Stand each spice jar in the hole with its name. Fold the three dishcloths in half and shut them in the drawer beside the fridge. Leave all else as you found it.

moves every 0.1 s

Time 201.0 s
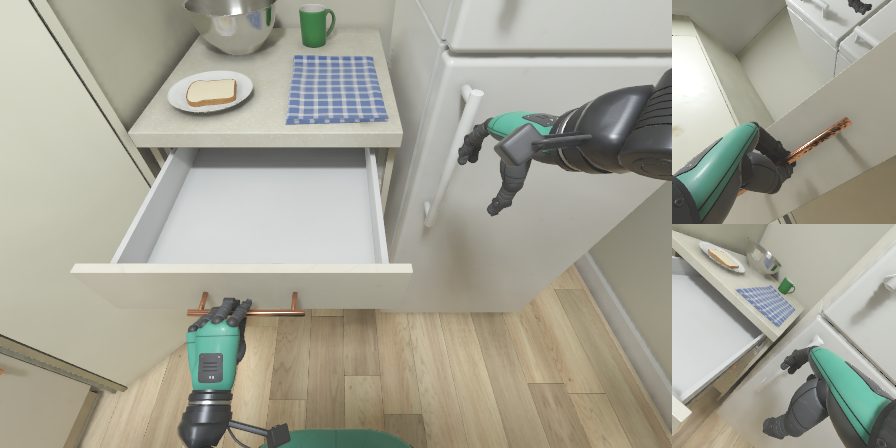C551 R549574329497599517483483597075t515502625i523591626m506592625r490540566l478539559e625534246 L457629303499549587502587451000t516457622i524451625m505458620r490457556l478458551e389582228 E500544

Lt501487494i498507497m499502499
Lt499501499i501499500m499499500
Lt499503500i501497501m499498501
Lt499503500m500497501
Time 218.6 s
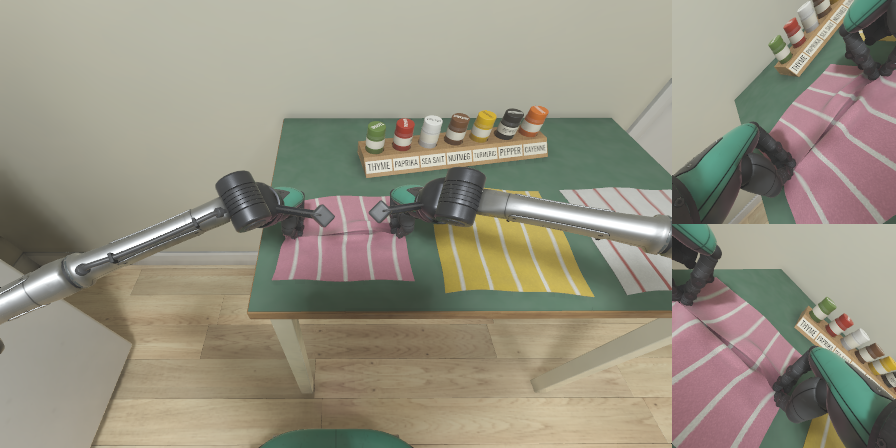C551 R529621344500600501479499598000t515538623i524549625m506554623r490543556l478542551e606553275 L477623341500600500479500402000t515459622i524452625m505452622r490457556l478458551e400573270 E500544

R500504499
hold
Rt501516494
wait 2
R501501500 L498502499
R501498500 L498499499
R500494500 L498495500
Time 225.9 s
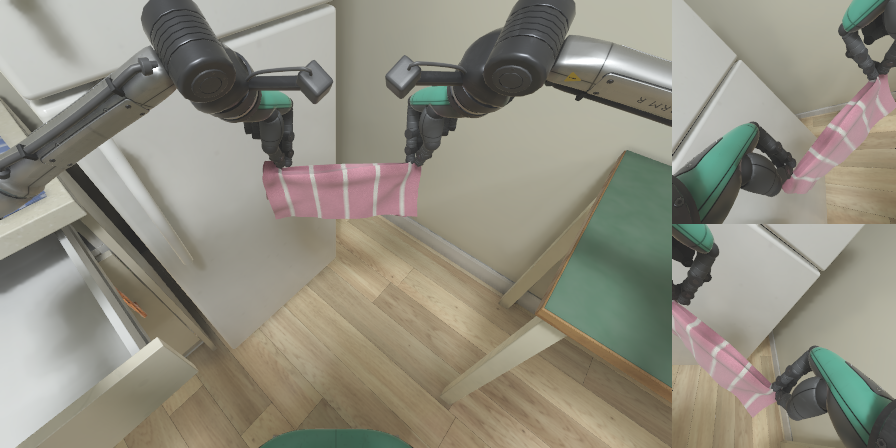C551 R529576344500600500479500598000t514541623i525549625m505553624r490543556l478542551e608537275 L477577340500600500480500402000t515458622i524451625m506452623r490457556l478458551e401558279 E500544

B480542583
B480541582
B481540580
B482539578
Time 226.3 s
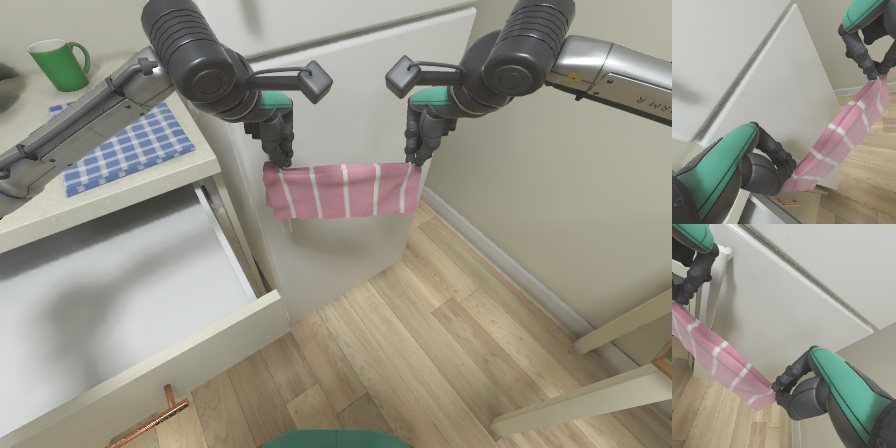C551 R529575344500600500479500598000t514541623i525549625m505553624r490543556l478542551e609537275 L477577341500600500480500402000t516457622i524453625m506452623r490457556l478458551e401558280 E500544

B482538575
B483536571
B485534567
B486531563
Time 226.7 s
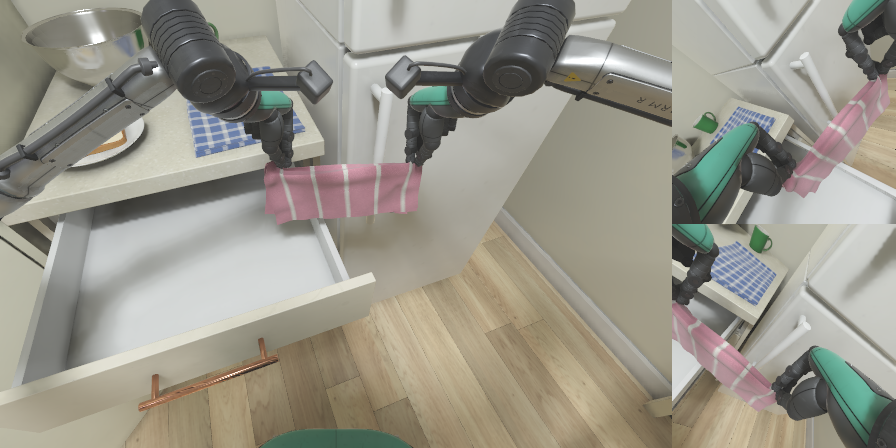C551 R529575344500600500479500598000t514541623i525548625m505553624r490543556l478542551e609537276 L477577341500600500480500402000t516457622i524453625m506452623r490457556l478458551e401559280 E500544

Lm499514491 B486529558
B488527553
B490524547
B491521541
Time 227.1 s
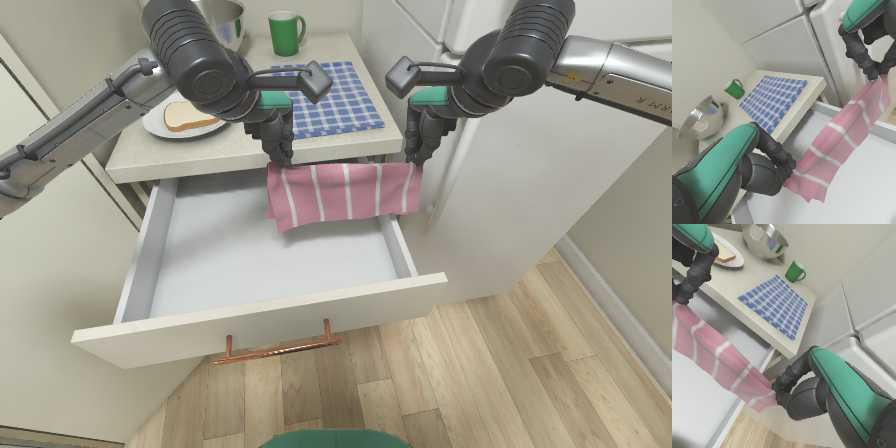C551 R529575344500600500479500598000t514541623i525548625m505553624r490543556l478542551e609537276 L477577341500600500480500402000t516457622i524453625m505452623r490457556l478458551e401559280 E500544

B492518535
B494514528
B496510521
B497507514
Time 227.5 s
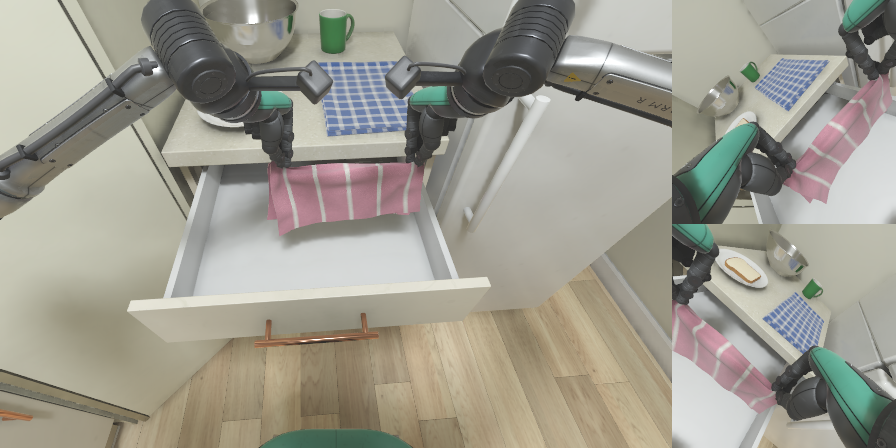C551 R529575344500600500479500598000t514541623i525548625m505553624r490543556l478542551e609537276 L477577341500600500480500402000t516456622i524453625m505452623r490457556l478458551e401559280 E500544

B498504507
hold
hold
hold
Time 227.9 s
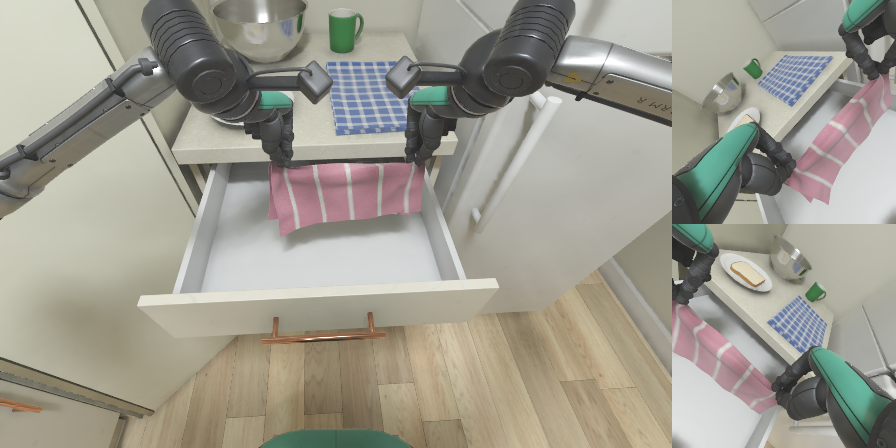C551 R529575344500600500479500598000t514541622i525548625m505553624r490543556l478542551e608537276 L477577341500600500480500402000t516456622i524453625m505452623r490457556l478458551e401559280 E500544

hold
hold
hold
hold
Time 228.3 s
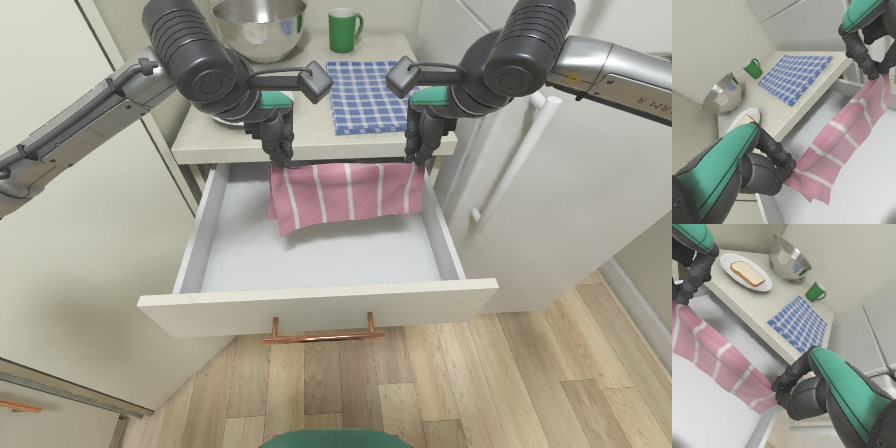C551 R529575344500600500479500598000t514541622i525548625m505553624r490543556l478542551e608537276 L477577341500600500480500402000t516456622i524453625m505452623r490457556l478458551e401559280 E500544

hold
R499503498 L499503498
R497506497 L497506497
R495510495500499500500 L495510495500499500500
R494512494 L494513494
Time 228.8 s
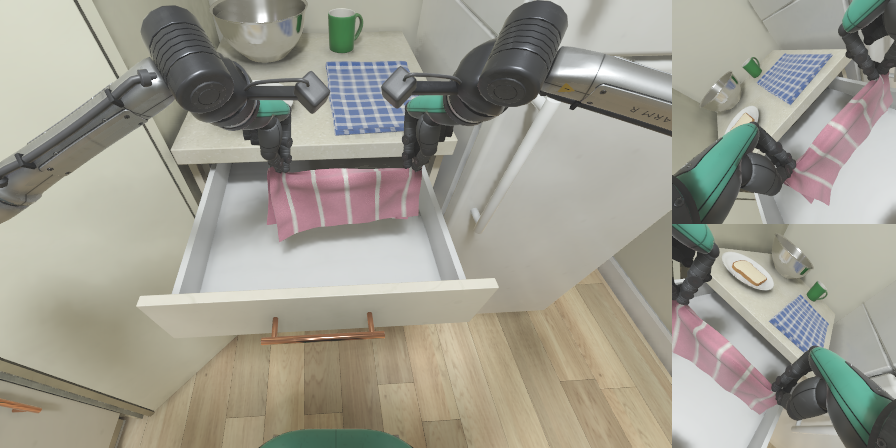C551 R528578343500600500478500598000t514541622i525548625m505553624r490543556l478542551e608538276 L476579339500600500480500402000t516456622i524453625m505452623r490457556l478458551e400560278 E500544

R494515493500499500500 L494515492500499500500
R494516493 L494516492
R493516492500499500500 L493516492500499500500
R493517492 L493516492
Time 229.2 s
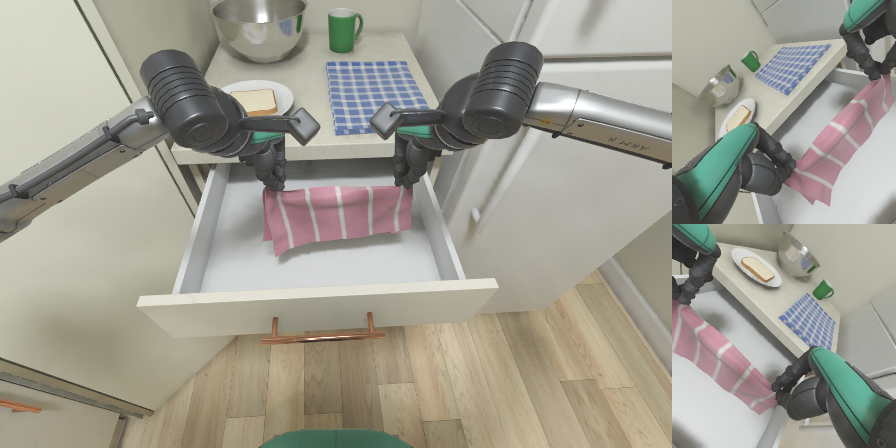C551 R525585340500600500477500597000t514541622i525548625m505553624r490543556l478542551e608541276 L473586336500600500481500402000t516456621i524453625m505452623r490457556l478458551e396562274 E500544

R493517493500499500500 L492517492500499500500
R493517492 L493517492500499500500
R493516492500499500500 L493517492500499500500
R493516493 L493516492500499500500
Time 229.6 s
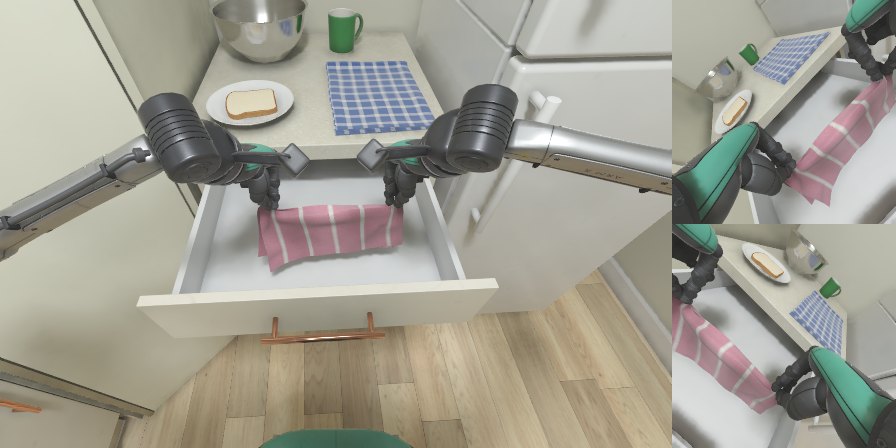C551 R522592336500600500476500597000t514541622i525548625m505553624r490543556l478542551e607544276 L470594332500600500483500401000t516456621i524453625m505452623r490457556l478458551e392564268 E500544

R493517493500499500500 L493516492500499500500
R493516493500498500500 L493516493500499501500
R494516495 L494516495
R495516498 L495516498500499500500
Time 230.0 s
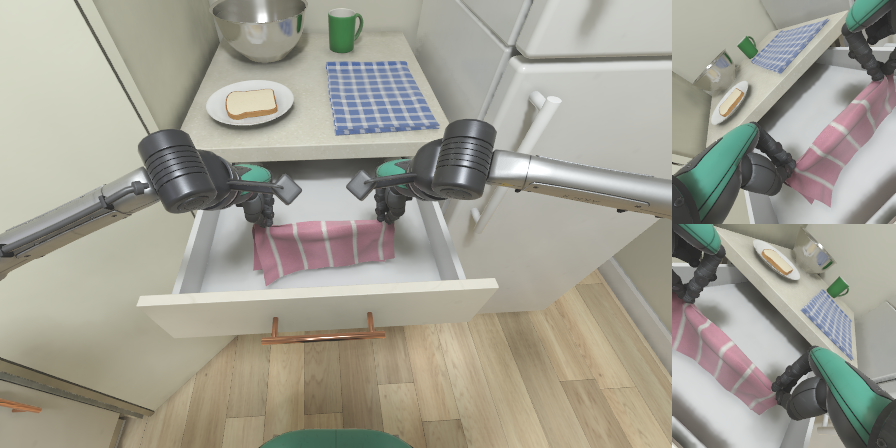C551 R519600334500600500474500596000t514541622i525548625m505553624r490543556l478542551e606547276 L467601330500600500484500401000t516456621i524453625m505452623r490457556l478458551e390565264 E500544

R496514503 L495515502
R497513507 L496514506
R498513511 L498513510
R499513513 L499512513
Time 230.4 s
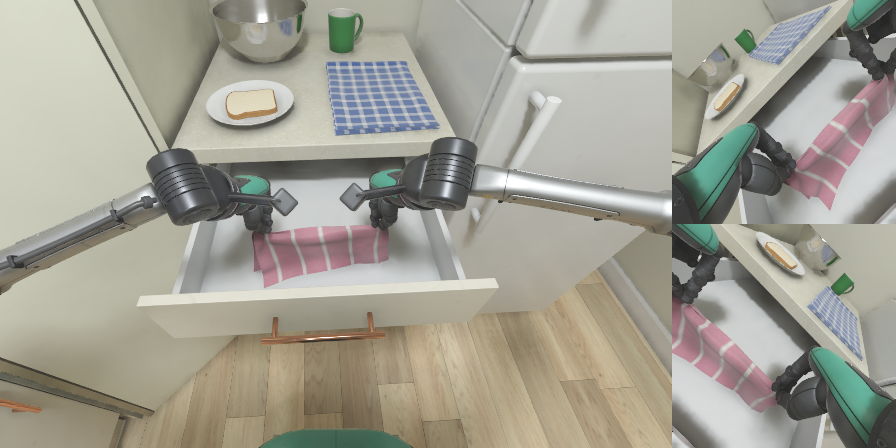C551 R518606337500600500474500597000t514541622i525548625m505553624r490543556l478542551e603550278 L466607332500600500485500401000t516456621i524453625m505452623r490457556l478458551e390567262 E500544

R499512514 L499512514e504501505
R500512515 L499512515
R499512515 L499511516
R499511516 L499511515
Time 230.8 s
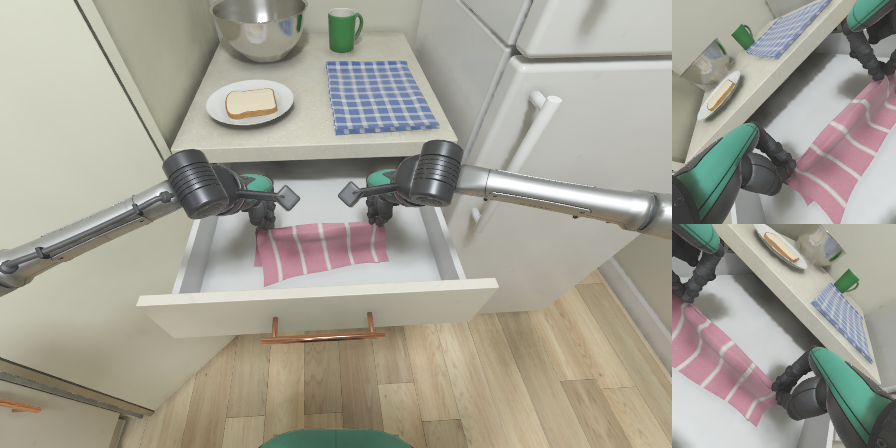C551 R517612343500600499474501596000t514541622i525548625m505553624r490543556l478542551e600552280 L465613338500600499485499401000t516456621i524453625m505452623r490457556l478458551e392568265 E500544

R499511516 L499511516
R499511515 L499511516
R500511515 L499511516
R500511516 L500511515
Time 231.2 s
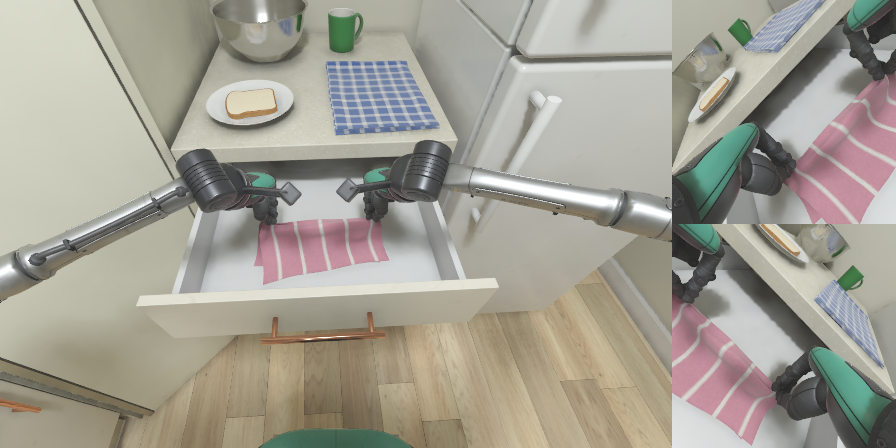C551 R517617350500600500474500596000t514541622i525548625m505553624r490543556l478542551e597554282 L465618345500600499485499401000t516456621i524453625m505452623r490457556l478458551e395570267 E500544

R499512516 L500511515
R499512515 L499511516
R499511515 L498511516
R499511516 L499511516
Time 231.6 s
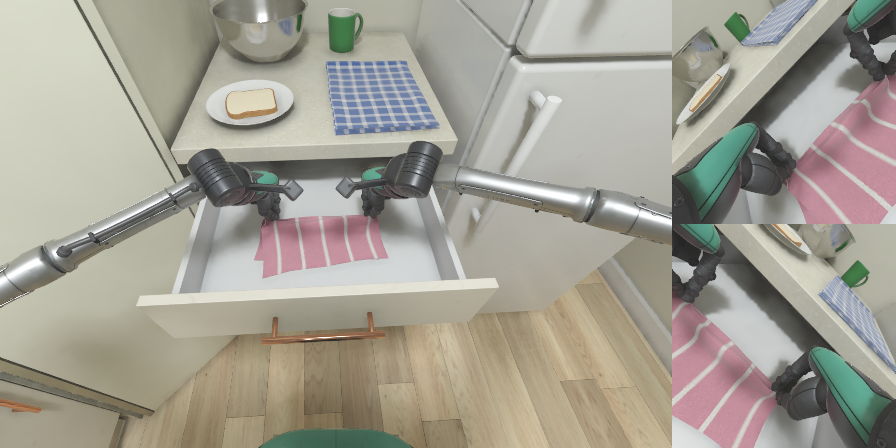C551 R517622357500600499474501596000t514541622i525548625m505553624r490543556l478542551e592556285 L464623352500600499485499401000t516456621i524453625m505452623r490457556l478458551e399571269 E500544

R499511516 L499511516
R500511516 L500512515
R500511516 L499512515
R499511515 L499511515
